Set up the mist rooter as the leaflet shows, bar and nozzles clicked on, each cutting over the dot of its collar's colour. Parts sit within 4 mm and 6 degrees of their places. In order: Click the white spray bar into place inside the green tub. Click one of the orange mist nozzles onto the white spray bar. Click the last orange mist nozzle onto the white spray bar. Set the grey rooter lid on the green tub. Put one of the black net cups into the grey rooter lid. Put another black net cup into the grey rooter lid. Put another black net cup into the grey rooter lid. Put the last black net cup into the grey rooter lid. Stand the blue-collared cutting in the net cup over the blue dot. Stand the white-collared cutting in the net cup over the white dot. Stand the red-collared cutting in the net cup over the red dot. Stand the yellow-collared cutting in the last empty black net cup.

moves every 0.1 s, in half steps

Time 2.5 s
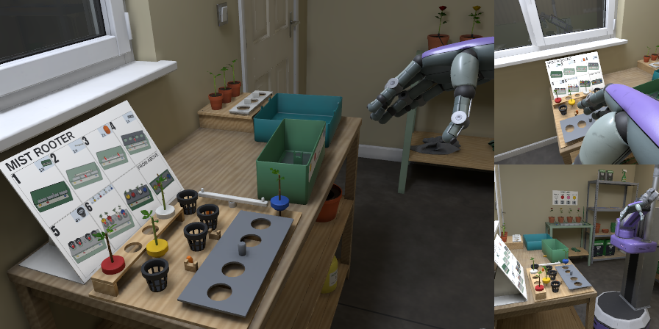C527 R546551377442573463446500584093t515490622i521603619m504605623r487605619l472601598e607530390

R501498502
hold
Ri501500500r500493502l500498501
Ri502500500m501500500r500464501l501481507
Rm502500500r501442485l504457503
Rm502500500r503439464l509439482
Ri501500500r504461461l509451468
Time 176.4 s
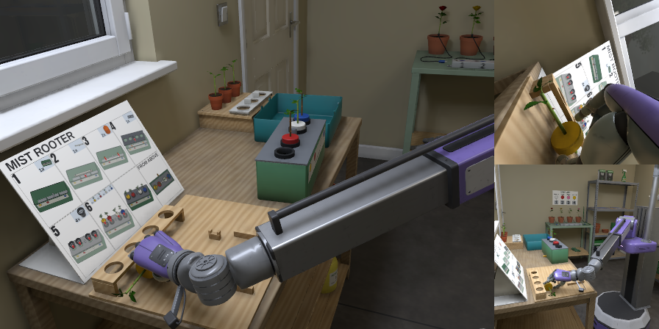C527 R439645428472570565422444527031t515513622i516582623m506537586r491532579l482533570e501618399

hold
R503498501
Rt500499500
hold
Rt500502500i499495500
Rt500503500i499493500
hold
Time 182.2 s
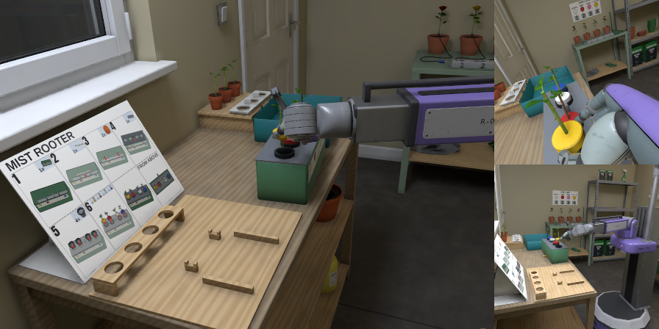C527 R518607508451558565580500560019t515520622i514575623m507533570r492528564l483531557e547580456

R513512514498502501500
hold
hold
R503498501
hold
R503508501502500499500
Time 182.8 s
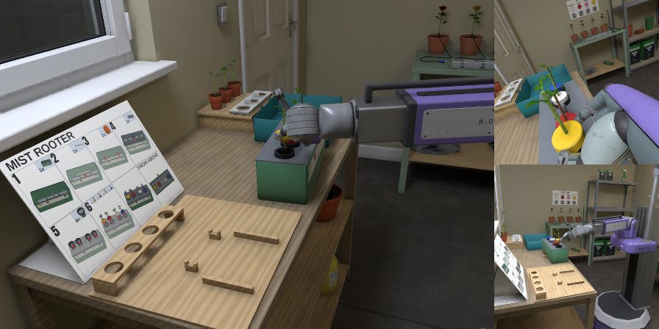C527 R520609510451558565580501559019t515520622i514575623m507533570r492528564l483531557e548581458

R500524500504500500500
R500536500
R501536502
R503530501
R503522501
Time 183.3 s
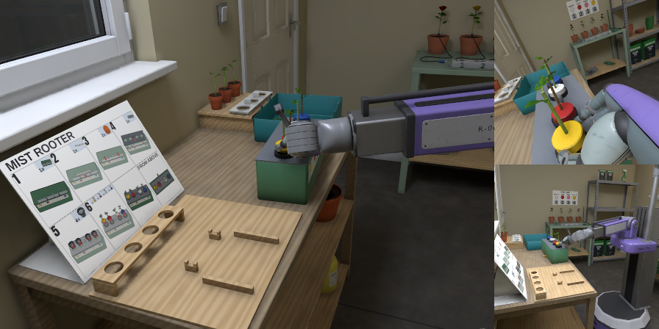C527 R520617510451557566580499559019t515520622i514575623m507533570r492528564l483531557e548589457

R503514501
R501506502
Rt500513497i502487499r499501498l501500500
hold
R503498501
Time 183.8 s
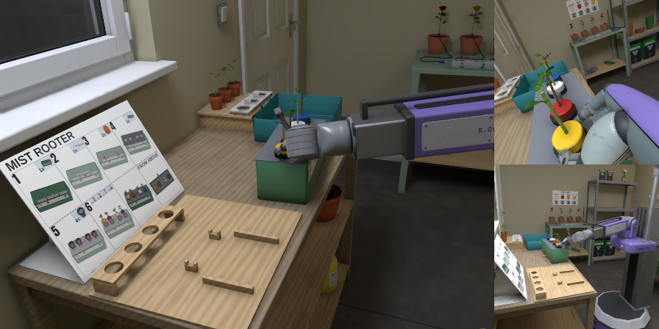C527 R519618510451557566580499559019t514520622i515575623m507533570r492529564l483531556e548590457

Rt500510498i501489499r500500499l500500501
R503500501t500503500i500496500l500500501
Rt501500500i499500500r500499500l500500501
Rt501499500i500501500r500499500l501500500
Rr500500499
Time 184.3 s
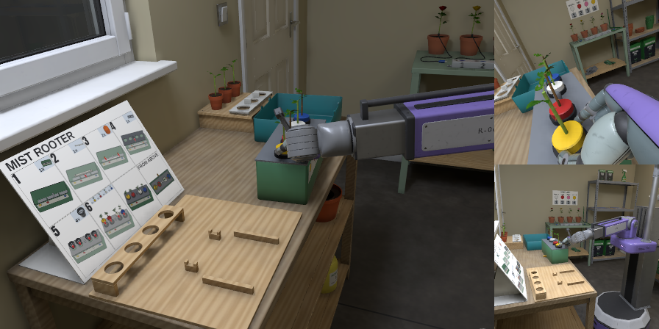C527 R520619510451557566580499559021t514519622i515577623m507533570r492528564l483531556e548590457

Rt500499500i500501500r500501500
Rt500497500i500503500
Rt500493500i500506500m500500504r500500503l500500504
Rt500492500i500507500m500501505r499501507l500500508
Rm500502511r499501505l500500506
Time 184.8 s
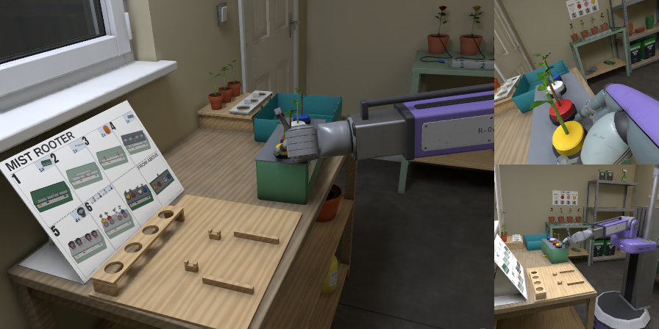C527 R520619510451557566580499559032t514512622i515583623m507533574r492529569l483530561e548590457

Ri500502500m500501506r499501503l500501509
Rm500501504r500501503
Rt501500500m500501506r500501503
R502498499r500501503l500502505
R510486489m500501505r500501503l500501502
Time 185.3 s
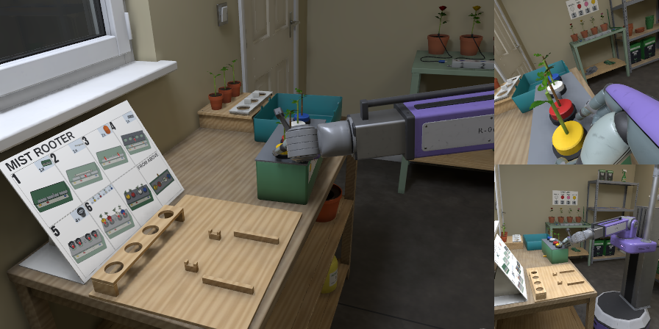C527 R520618509451557566580499559034t515510622i515585623m507535584r492531576l482532569e548590457

R519468474m499501503l500501502
R529440466m499501502r500500502l500501502
R532418464
R534406468m500501501
R535402469
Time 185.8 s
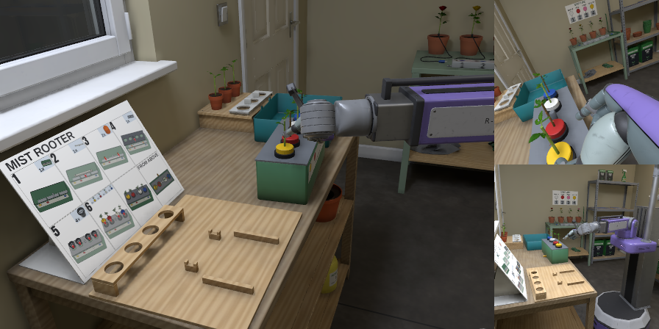C527 R527600500451557566580500560035t515510622i515585623m506536586r492531579l482533571e554577451

R532412473
R529424476
R521446484
R516464491
R507482497
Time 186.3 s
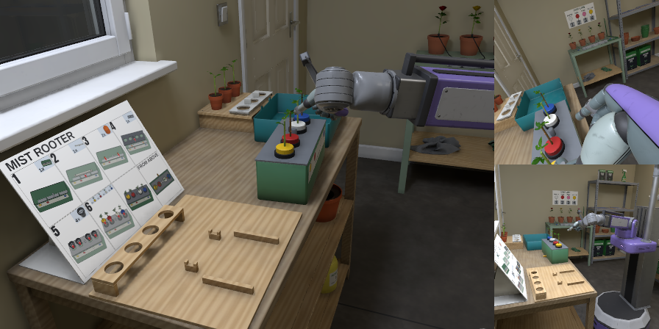C527 R532585495451557566580500560035t515510622i515585623m506536587r492531579l482533571e560564446

hold
hold
hold
hold
hold
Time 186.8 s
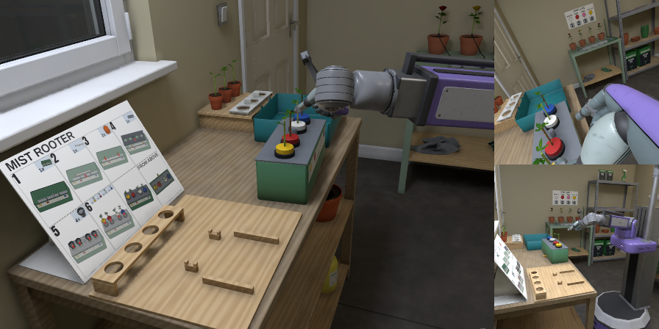C527 R532585495451557566580499559035t515510622i515585623m506536587r492531579l482533571e560563446

R501500502
hold
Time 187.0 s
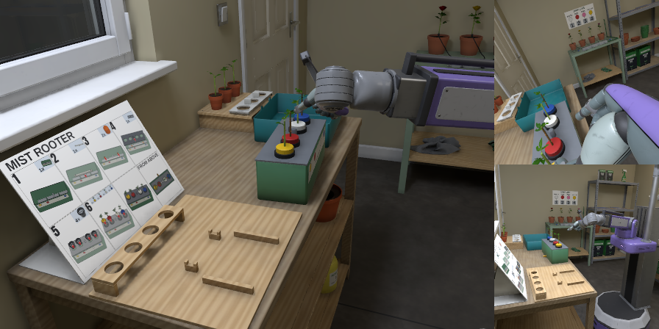C527 R532585495451557566580499559035t515510622i515585623m506536587r492531579l482533571e560563446

hold
hold
hold
hold
hold
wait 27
done
